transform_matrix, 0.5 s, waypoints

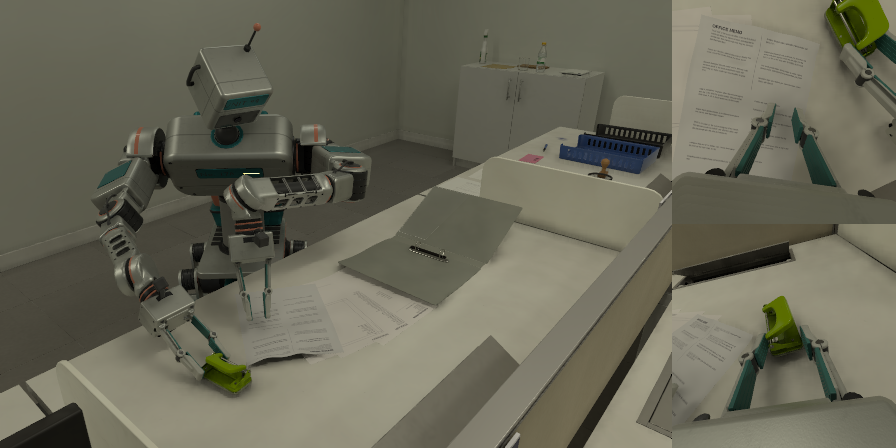R 1011 40 29, 61 65 -44, 73 -69 0, 52. L 856 126 45, 38 8 -92, 20 -98 0, 28. Camera 1904 245 728, -91 5 -41, 6 100 0
right matrix: 0.304 0.728 0.615 1.011 0.321 -0.686 0.653 0.040 0.897 -0.001 -0.442 0.029; gripper: 0.052
left matrix: 0.904 0.202 0.377 0.856 0.186 -0.979 0.078 0.126 0.385 -0.001 -0.923 0.045; gripper: 0.028

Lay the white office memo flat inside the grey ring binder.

right matrix: 0.304 0.727 0.615 1.011 0.320 -0.686 0.653 0.039 0.897 -0.002 -0.442 0.027; gripper: 0.043
left matrix: 0.908 0.203 0.367 0.852 0.189 -0.979 0.074 0.121 0.374 0.002 -0.927 0.017
